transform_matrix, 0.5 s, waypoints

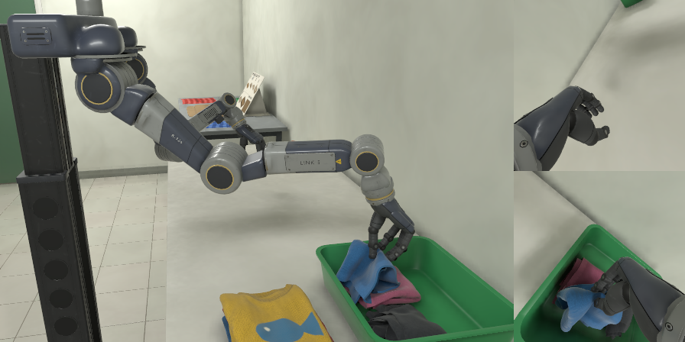R 639 -386 907, -27 1 -96, 96 -2 -27, 5, tips 4 26 124, 22 44 123, 2 49 126, -13 48 123, -27 49 110. L 492 385 902, 0 0 -100, -81 58 0, 29, tips 15 -25 124, 21 -69 126, 4 -69 125, -13 -70 122, -28 -72 109. Base. Camera 217 -1182 1377, 18 94 -31, 98 -19 -1
right matrix: 0.027 0.962 -0.272 0.639 1.000 -0.025 0.011 -0.386 0.004 -0.272 -0.962 0.907; gripper: 0.005; thumb: 0.004 0.026 0.124; index: 0.022 0.044 0.123; middle: 0.002 0.049 0.126; ring: -0.013 0.048 0.123; little: -0.027 0.049 0.110
left matrix: -0.580 -0.815 0.002 0.492 -0.815 0.580 0.002 0.385 -0.003 -0.001 -1.000 0.902; gripper: 0.029; thumb: 0.015 -0.025 0.124; index: 0.021 -0.069 0.126; middle: 0.004 -0.069 0.125; ring: -0.013 -0.070 0.122; little: -0.028 -0.072 0.109
base: 0.000 0.000 0.000

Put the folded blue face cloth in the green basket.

right matrix: 0.023 0.997 -0.070 0.701 1.000 -0.023 0.000 -0.388 -0.002 -0.070 -0.998 0.850; gripper: 0.001; thumb: 0.017 0.059 0.114; index: 0.020 0.034 0.118; middle: 0.005 0.040 0.122; ring: -0.013 0.047 0.122
left matrix: -0.580 -0.815 0.002 0.492 -0.815 0.580 0.001 0.385 -0.002 -0.001 -1.000 0.902; gripper: 0.030; thumb: 0.015 -0.024 0.124
